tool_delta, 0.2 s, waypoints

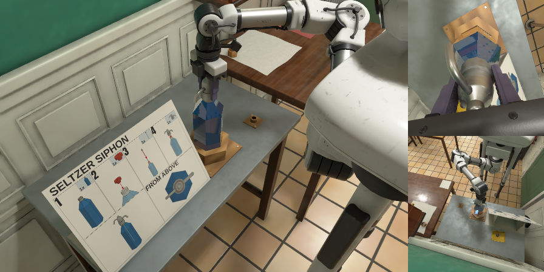R 7 603 773, 0 100 0, 60 0 -80, 45. Base. Camera 1632, -1 72 70, 100 1 0

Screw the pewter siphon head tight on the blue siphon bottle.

R501500501499501524490 B500500500
